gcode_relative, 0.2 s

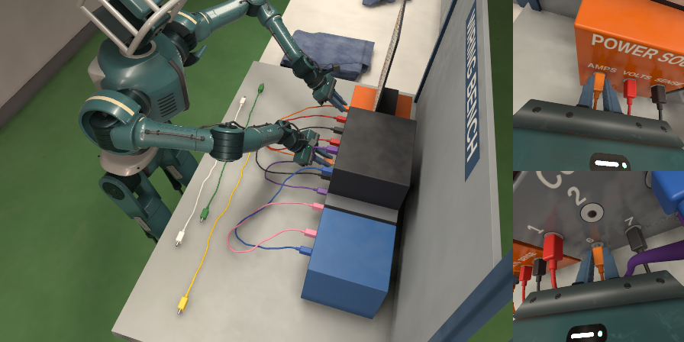R 602 99 59, 77 22 -60, 0 -94 -34, 17. L 603 344 94, 78 0 -63, 0 -100 -1, 17. Base. Camera 643 -927 1166, -17 62 -76, 95 30 3

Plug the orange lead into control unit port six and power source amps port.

T1 G91 G1 X9.1 Y-0.3 Z0.0 A0.0 B0.0 C0.0 S0.0
T2 G91 G1 X-7.1 Y0.1 Z0.6 A0.0 B0.0 C0.0 S1.1
M100 (base) 0.0 -0.1 -0.1
